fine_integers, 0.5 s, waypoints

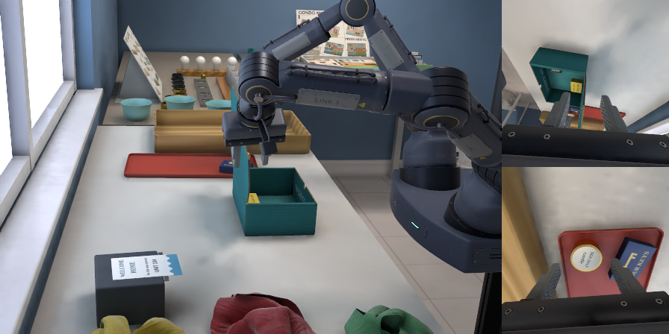R 539 -367 62, 14 0 -99, 0 100 0, 75. L 605 207 206, -5 -56 -82, 100 2 -8, 45. Base. Camera 792 1366 596, -15 -93 -33, -99 15 4
53895,-36730,6200,20,30002,-9,7478,60501,20691,20577,18587,19512,-6560,4501,0,0,0

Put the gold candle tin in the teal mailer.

53961,-36702,2713,23,29999,-14,7477,60511,20689,20569,18587,19513,-6560,4501,-16,13,1
